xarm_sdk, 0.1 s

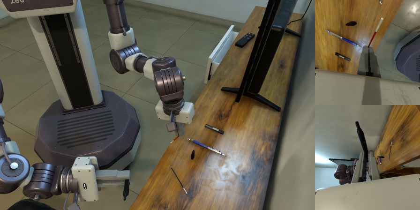R 575 156 128, 24 97 0, 33 -8 -94, 8. L 427 346 50, 11 18 -98, -62 -75 -21, 2. Camera 864 140 664, -68 20 -70, 28 96 0
right.set_servo_cartesian([575.5, 155.8, 128.3, -89.9, -19.8, -14.0])
right.set_gripper_position(68)
left.set_servo_cartesian([426.6, 346.1, 50.3, -167.8, 1.5, -39.1])
left.set_gripper_position(13)

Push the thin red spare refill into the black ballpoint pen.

right.set_servo_cartesian([575.4, 155.8, 128.4, -89.9, -19.8, -14.0])
right.set_gripper_position(0)
left.set_servo_cartesian([444.4, 288.1, 44.3, -169.9, -6.6, -31.5])
left.set_gripper_position(0)
